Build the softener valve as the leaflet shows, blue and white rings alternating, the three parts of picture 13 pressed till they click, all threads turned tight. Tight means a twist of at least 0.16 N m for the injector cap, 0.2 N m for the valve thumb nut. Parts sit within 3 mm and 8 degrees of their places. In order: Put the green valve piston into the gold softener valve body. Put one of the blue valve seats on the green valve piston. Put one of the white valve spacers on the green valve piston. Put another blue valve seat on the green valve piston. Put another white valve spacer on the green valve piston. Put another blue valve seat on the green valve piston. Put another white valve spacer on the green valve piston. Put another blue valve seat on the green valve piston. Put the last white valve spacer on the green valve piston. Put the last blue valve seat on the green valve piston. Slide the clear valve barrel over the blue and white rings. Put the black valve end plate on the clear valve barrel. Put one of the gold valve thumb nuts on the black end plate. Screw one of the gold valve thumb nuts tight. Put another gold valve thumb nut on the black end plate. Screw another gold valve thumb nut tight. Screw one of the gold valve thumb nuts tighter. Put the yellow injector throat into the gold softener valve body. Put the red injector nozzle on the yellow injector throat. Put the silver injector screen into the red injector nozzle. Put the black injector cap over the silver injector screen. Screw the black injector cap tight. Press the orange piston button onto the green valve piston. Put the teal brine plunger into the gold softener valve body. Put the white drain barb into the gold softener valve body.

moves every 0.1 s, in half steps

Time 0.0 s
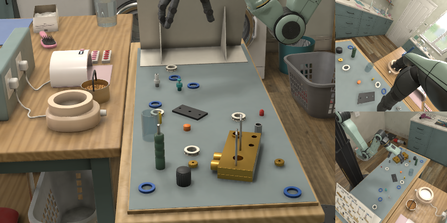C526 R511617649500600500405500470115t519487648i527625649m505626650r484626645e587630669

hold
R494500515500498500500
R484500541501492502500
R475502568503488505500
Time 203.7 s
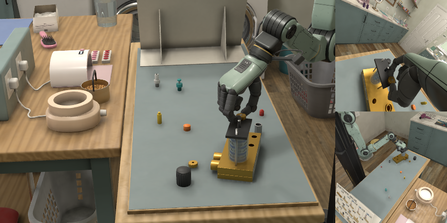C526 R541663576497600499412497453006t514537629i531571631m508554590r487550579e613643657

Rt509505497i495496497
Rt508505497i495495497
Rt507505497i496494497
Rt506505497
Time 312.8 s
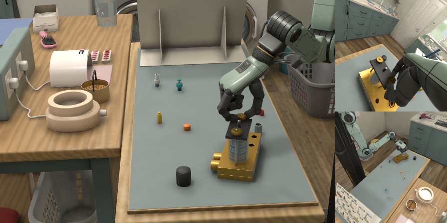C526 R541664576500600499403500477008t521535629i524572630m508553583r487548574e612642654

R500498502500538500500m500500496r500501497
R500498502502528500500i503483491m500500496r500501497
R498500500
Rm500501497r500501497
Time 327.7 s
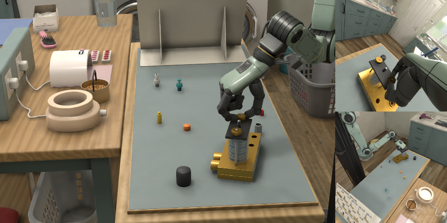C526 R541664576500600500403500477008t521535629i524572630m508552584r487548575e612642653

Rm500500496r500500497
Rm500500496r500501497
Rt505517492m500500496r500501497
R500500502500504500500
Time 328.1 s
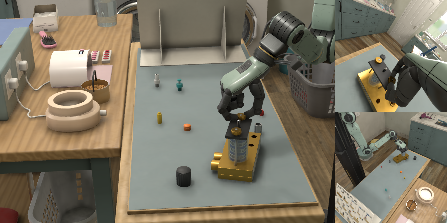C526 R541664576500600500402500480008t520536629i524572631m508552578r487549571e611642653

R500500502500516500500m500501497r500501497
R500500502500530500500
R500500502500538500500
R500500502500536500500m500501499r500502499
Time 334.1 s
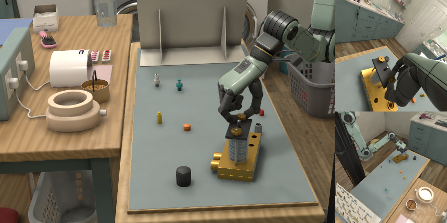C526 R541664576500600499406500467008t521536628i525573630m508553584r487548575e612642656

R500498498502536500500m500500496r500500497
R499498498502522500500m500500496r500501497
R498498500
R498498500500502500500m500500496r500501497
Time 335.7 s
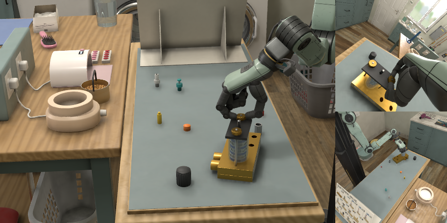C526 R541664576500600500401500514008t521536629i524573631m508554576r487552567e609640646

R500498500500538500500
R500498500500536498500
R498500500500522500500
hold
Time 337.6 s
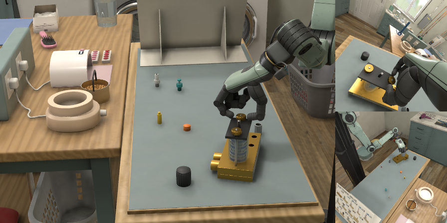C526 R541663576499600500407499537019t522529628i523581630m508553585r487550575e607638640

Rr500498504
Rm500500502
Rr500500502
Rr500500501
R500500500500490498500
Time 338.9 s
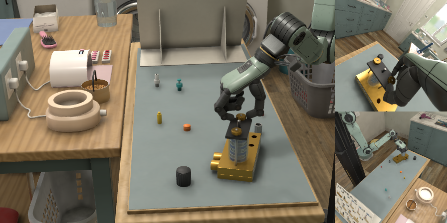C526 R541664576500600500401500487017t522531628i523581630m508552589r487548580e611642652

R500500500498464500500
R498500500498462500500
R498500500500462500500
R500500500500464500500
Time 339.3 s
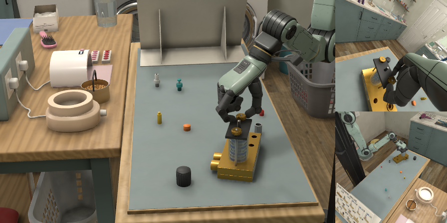C526 R541664576500600500410500456017t522531628i523581630m508552589r487548580e612642656

R500500500498464500500
R500500500498474500500
hold
R500500502
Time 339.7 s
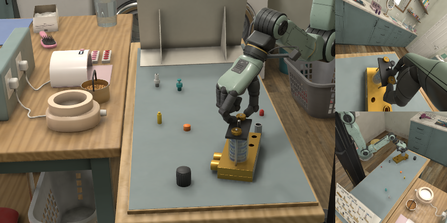C526 R541663576500600500420500440017t522531628i523581630m508552589r487548580e612642658

hold
R500500500
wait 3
R500500500500504500500t500502500i500498500
R500500500500508500500t500505500i500495500
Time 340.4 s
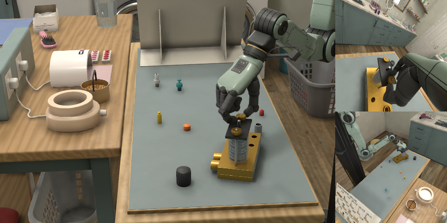C526 R541663576500600500419500441016t522531628i523581630m508552589r487548580e612642658

R500500500500508500500
Rt500499500i500495500
R498500500500504500500i501495500
R498500500500506500500i501495500
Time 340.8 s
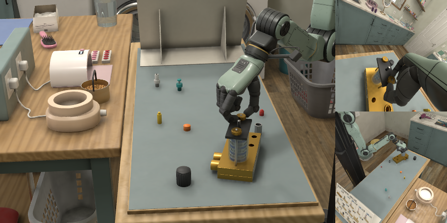C526 R541663576500600499417500445013t522532629i524575631m508552589r487548580e612642657

R500500500500512500500t501507498i501496498m500500499r500500499
R502500500500518500500t502514495i502491494m500500496r500500496
R502500500502526500500t502519492i502486491
R500500500502534500500t502517493m500500496r500500496
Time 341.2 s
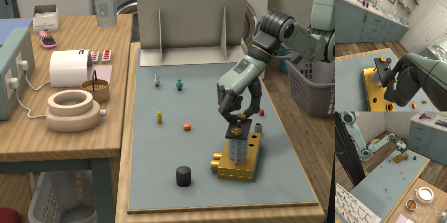C526 R541664576500600500410500457009t522535628i524573630m508553586r487548576e612642656

R500500500500538500500t502518493i503483492m500500496r500500497
R500500500500536500500m500500496r500500497
R500500502500522500500t504518492m500500496r500500497
Rt505518492m500500496r500501497
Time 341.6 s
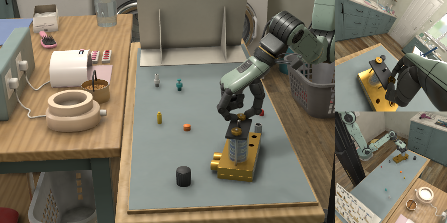C526 R541663576499600499402499479009t519536629i524574631m508553581r487548573e612642653

hold
Rm500501497r500501497
R498500501500504498500
R500502502500518498500
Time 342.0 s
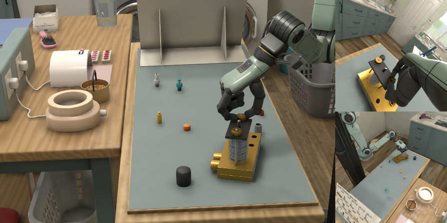C526 R541663576499600499402499479009t520536629i524574631m508553577r487550569e611642653

R500502502500532500500m500501499r500502499
R500502502500538500500
R500500502500536498500
R500500502502522499500
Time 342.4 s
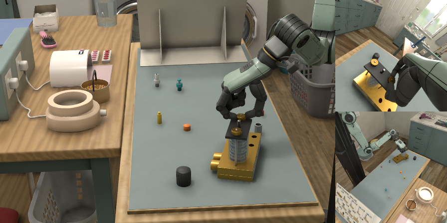C526 R541663576499600499400499505009t520536629i524574631m508554576r487552568e610641648

hold
hold
hold
R500502502498518500500
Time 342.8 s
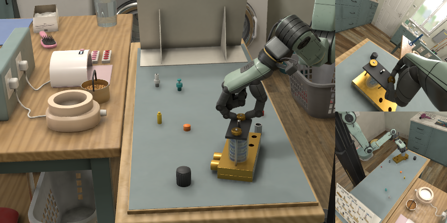C526 R541663576499600500400499508009t520536629i524574631m508555576r487552568e610641647

R500502500498534500500
R502500500500538498500
R502500500500536498500
R502500500500522498500t506518492r499500499
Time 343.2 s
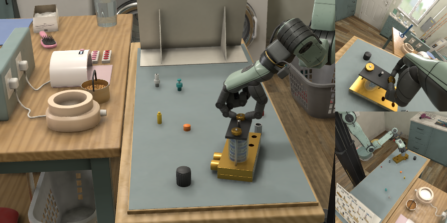C526 R541663576499600500406499534009t520536629i524574631m508555576r487552568e608639641

hold
hold
Rt504514494i502487494
R500502500t501505498i501495498
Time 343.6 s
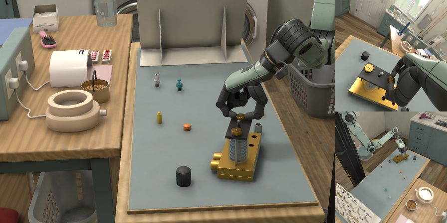C526 R541663576499600500407500537010t521536629i524574631m508555576r486552567e607638640

Rt499500500i500501500
Rt500499500
hold
Rt500498500i500501500
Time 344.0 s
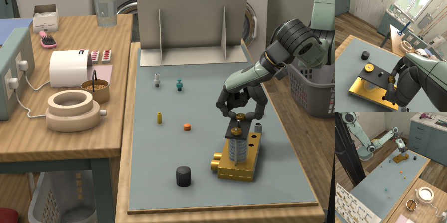C526 R541664576500600500407500537012t520534629i524576631m508555576r486552567e607638640

Rt500496501i500503500
Rt501494501i499507499m500499504r501499504
Rt501496499i499505499m500498508r501497507
R500498500t502500499m500498509r500498509
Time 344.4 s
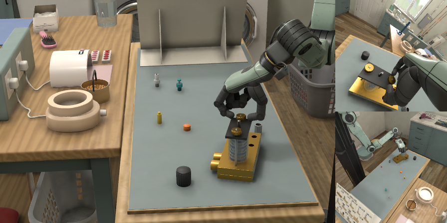C526 R541664576500600500407500537019t521529629i523582630m508553582r487549573e607638640

Rt501503499m500499508r500499507
Ri500499500m500500505r500500505
Rm500500503
hold
Rm500500501r500500501
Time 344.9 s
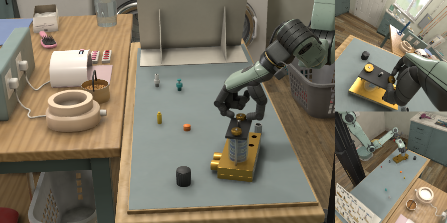C526 R541663576500600500407500537016t522532629i523581630m508552589r487549579e607638640

R500500500500498500500
R500500500500484500500
R498500500500470500500
R498500501500464500500
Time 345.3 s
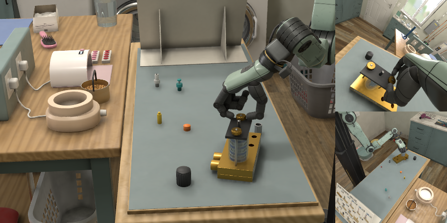C526 R541663576500600500402500522015t522532628i523581630m508552589r487549580e608639643

R500500502500462500500
R500500500500462502500
R498500500498462501500
R498500500498462500500
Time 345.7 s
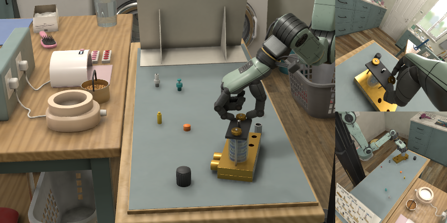C526 R541664576500600500400500492016t522532629i523581630m508552589r487549580e610641650

R498500500500464500500
R500500500500464500500
R500500500498462500500
R498500501498462500500
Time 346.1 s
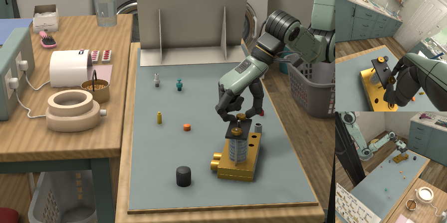C526 R541664576500600500407500464016t522532629i523581630m508552589r487549580e612642655

R498500501500464500500
R498500500500464500500
R499500498498466500500
R500500500498478500500
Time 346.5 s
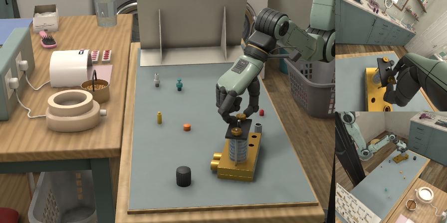C526 R540663576500600500420500440016t522532629i523581630m508552589r487549580e612642657

hold
Rt501500500
hold
Rt500502500i500499500
R500500500500504500500t500505500i501496500
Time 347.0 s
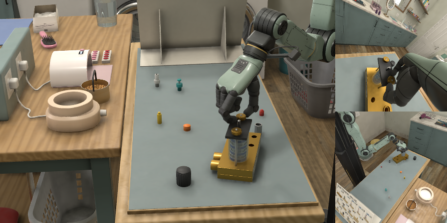C526 R540663576500600500420500439015t523532629i523581630m508552589r487549580e612642658

R500500500500508500500
R500500500500508500500t500499500i500496501
R498500500500506500500i500496501
R498500500500504500500i500495500
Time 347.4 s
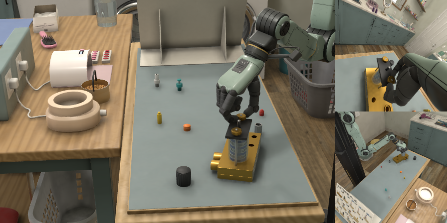C526 R541663576500600499417500444012t522532629i523576631m508552589r487549580e612642657

R500500500500506500500i501494500
R500500500500512500500t500501500i500499500
R502500500500518500500t501508497i501494496m500500499r500500499
R502500500502526500500t501515495i502488493m500500496r500500496
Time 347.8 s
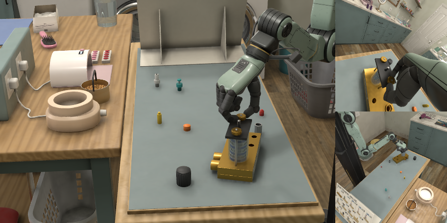C526 R540663576500600499413500451010t522533629i524573631m508552589r487549579e612642657

R502500500502534500500t502518492i503483490
R500500500500538500500m500500496r500500496
R500498500500536500500t504517492i504482490m500500496r500500497
R500498500500522500500t505517493i504482491m500500496r500500497
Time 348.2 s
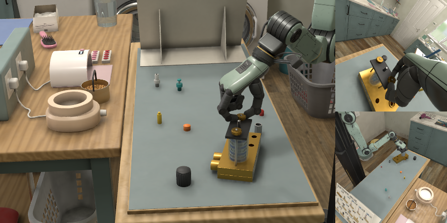C526 R541664576500600500403500476008t519536628i524573630m508552583r487549574e612642654

R498498500m500500496r500501497
hold
Rt506517492m500500496r500501497
R500500498500500500500
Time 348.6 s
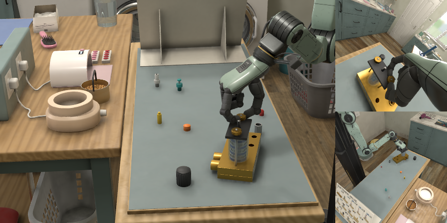C526 R541664577500600500402500480006t520536629i536570630m508552579r487550571e611642653

Ri492484490m500501497r500501497
hold
Rt507517491m500502499r500501498
Ri501482490
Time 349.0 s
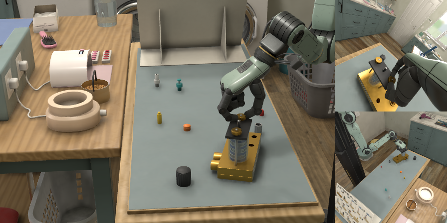C526 R541664576500600499402500480008t521536629i524573631m508554576r486551568e612642653

hold
R500500502
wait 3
Rt504515494i502485493
Rt502506497i501493497
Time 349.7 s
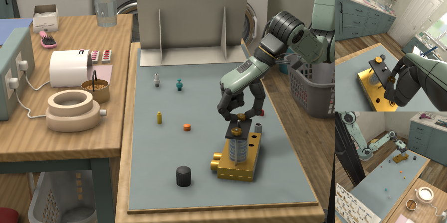C526 R541664576500600499402500479009t523536629i524573631m508554576r486551567e612642653

Rt500500499i501500500
Rt500499500
Ri500500499
Rt500499500
Rt500498500i499501500
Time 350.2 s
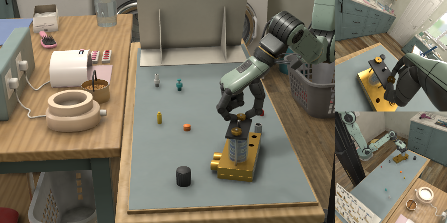C526 R541664576500600500402500480012t522534629i524575631m508554576r486551567e612642653

Rt500494500i499506500m500499503r500499502
Rt500494499i499508499m500498508r500499506
Rt500497499i499506499m500498509r500499506
Rt500501500i500501500m500499508r500499507
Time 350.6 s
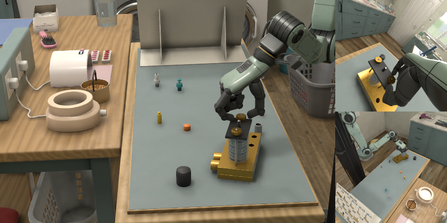C526 R541664576500600500402500480020t522528628i523583630m508552584r487550573e612642653

Rt500503500m499500506r500499506
Rr500499505
Rt500502500r500499503
Rm500500501
R500500500500498500500
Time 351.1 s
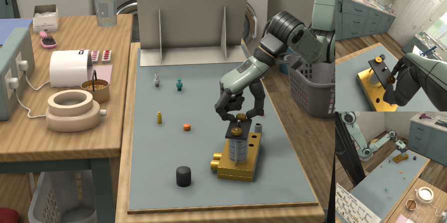C526 R541664576500600500402500480016t522531628i523581631m507552589r487548579e612642653

R498498500500486500500
R497498497500472500500
R499500498500466500500
R498500500500466500500
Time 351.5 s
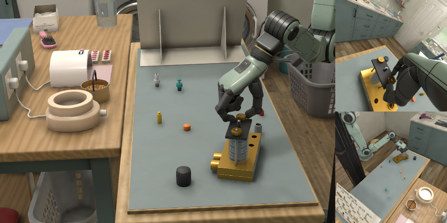C526 R541664576500600500407500463016t522532629i523581631m508552589r487548579e612642655

R498500500500464500500
R498500500498466501500
R500500500498478501500
R500500500500492500500
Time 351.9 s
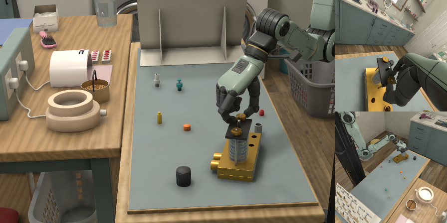C526 R540663576499600500419499442016t522531629i523581631m508552589r487548579e612643658

hold
R500500500
Ri500499500
R500500500500502500500t500499500i500495500
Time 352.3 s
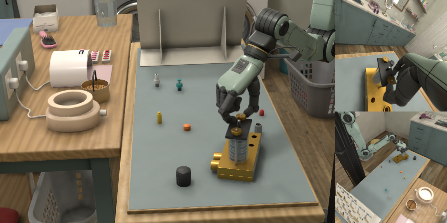C526 R540663576500600500419500442016t522531629i523581631m508552589r487548579e612643658

R500500500500506500500
R500500500500508500500i501495500
R500500500500506500500i501495500
R500500500500504500500i501495500
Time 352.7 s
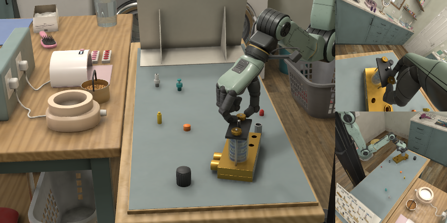C526 R540663576499600500416499445014t522530629i524575631m508552589r487548579e612642657

R500500500500504500500i500495500
R502500500500510498500t500502500i500498499
R501500502500518500500t500510497i501492495m500500497r500500498
R501500502500526500500t501517494i503485491m500500496r500500496
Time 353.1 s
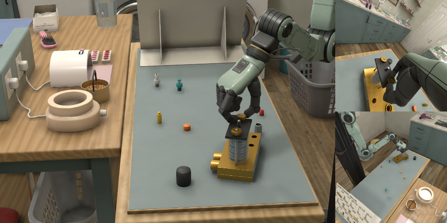C526 R540664576500600500412500452011t522532629i524572630m508552589r487548579e612642657

R501500502500532500500t502518492i504483490m500500496
R502500500500536500500m500500496r500500496
R500500498500536500500t502518492i500480489m500500496r500500497
R499498498500524500500t504517493i494483491m500500496r500500497
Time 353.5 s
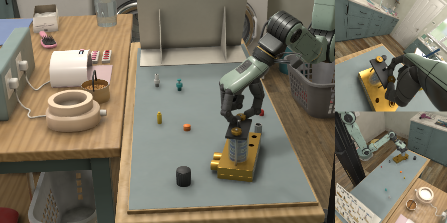C526 R541664576500600499403500477006t520536628i533570630m508552583r487548574e612642654

Ri495483490m500500496r500501497
R497498505502502500500
Rt506517491i504482490m501500497r500501497
R497498512
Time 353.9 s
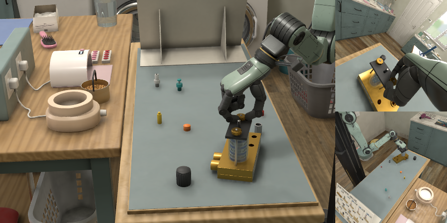C526 R541664574500600500402500481005t525537628i524570630m508552579r487550570e611642652

R501498504m500501498r500501498
hold
Rt499515493m500501498r500502499
hold
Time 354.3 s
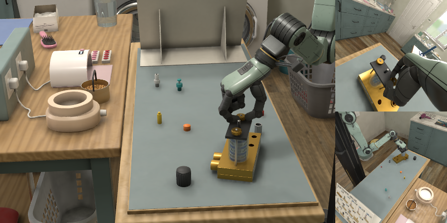C526 R541664574499600500402499481005t525538628i524569630m508554576r487551568e611642652

R500498502
hold
Rt501518492i504482490
R499498506
hold
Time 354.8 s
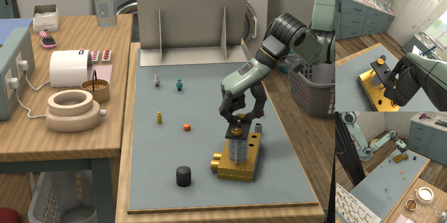C526 R541664574499600500402499481003t524538628i525568630m508554575r487552568e611641651

Rt500510496i502490495
Rt499500500i500500499
Rt497495501i500503500
Rt497495501
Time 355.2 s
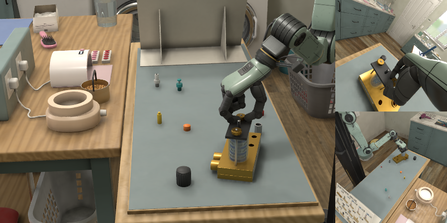C526 R541664574499600500402500481003t526539627i525569630m508554575r487552568e611641651

Ri500501500
Rt498498500i499501500
Rt499495500i499505500
Rt498491500i498512500m500499506r500498505
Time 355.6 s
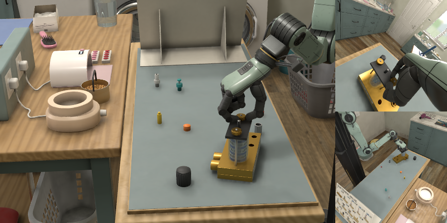C526 R541664574500600500402500481011t524533628i524573630m508554576r487552568e611642652

Rt497491501i498513500m500499507r500499506
Rt499497501i499508500m499501508r500499506
Rt500502500i500501500m499500507r500499506
Rt500504500i500498500m500500506r500498505
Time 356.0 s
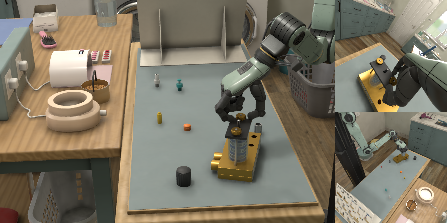C526 R541664574500600500402500481020t523529629i523583630m508553586r487549577e611642652

Rt500503500m500499504r500499504
Rm500500502
Rm500500501r500500501
R499498504500494500500
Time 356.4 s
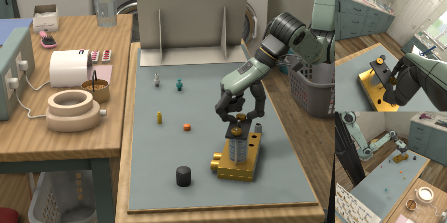C526 R541664575500600500402500480017t523531629i523581630m508552589r487549579e611642652

R497498512500480500500
R496498516500470500500
R497498514500468500500
R498498508498474500500
